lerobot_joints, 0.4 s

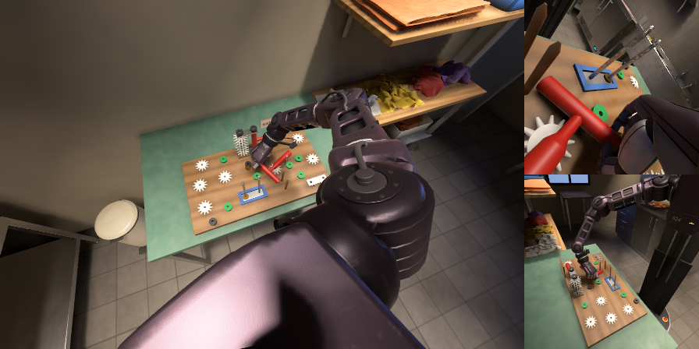R joints 55 56 -100 64 143 -50 -128, 420 -291 46, 15 6 -99, -15 99 4, 8, tips 15 24 90, 15 52 92, 5 37 55, -8 34 50, -18 33 45. Torso joints 808. Base. Head -39 62. Camera 101 -45 711, 37 -30 -88, -64 -77 0
{"j1.pos": 55.2, "j2.pos": 55.7, "j3.pos": -100.3, "j4.pos": 64.1, "j5.pos": 142.5, "j6.pos": -50.2, "j7.pos": -128.2, "grip.pos": 10, "thumb_x.pos": 14.6, "thumb_y.pos": 24.1, "thumb_z.pos": 90.5, "index_x.pos": 14.8, "index_y.pos": 52.3, "index_z.pos": 91.6, "middle_x.pos": 5.5, "middle_y.pos": 36.9, "middle_z.pos": 54.9, "ring_x.pos": -8.0, "ring_y.pos": 33.7, "ring_z.pos": 49.8, "little_x.pos": -17.8, "little_y.pos": 33.3, "little_z.pos": 44.8, "t1.pos": 808.2, "forward.pos": 0.0, "left.pos": 0.0, "turn_left.pos": 0.0, "pan.pos": -39.4, "tilt.pos": 61.6}

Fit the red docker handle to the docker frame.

{"j1.pos": 63.5, "j2.pos": 58.9, "j3.pos": -102.9, "j4.pos": 70.7, "j5.pos": 136.8, "j6.pos": -54.9, "j7.pos": -115.3, "grip.pos": 0, "thumb_x.pos": 15.2, "thumb_y.pos": 32.0, "thumb_z.pos": 87.2, "index_x.pos": 16.0, "index_y.pos": 43.6, "index_z.pos": 87.4, "middle_x.pos": 5.5, "middle_y.pos": 37.9, "middle_z.pos": 52.7, "ring_x.pos": -8.9, "ring_y.pos": 34.6, "ring_z.pos": 47.6, "little_x.pos": -17.7, "little_y.pos": 34.2, "little_z.pos": 43.0, "t1.pos": 808.3, "forward.pos": 0.0, "left.pos": 0.1, "turn_left.pos": 0.0, "pan.pos": -39.4, "tilt.pos": 61.6}
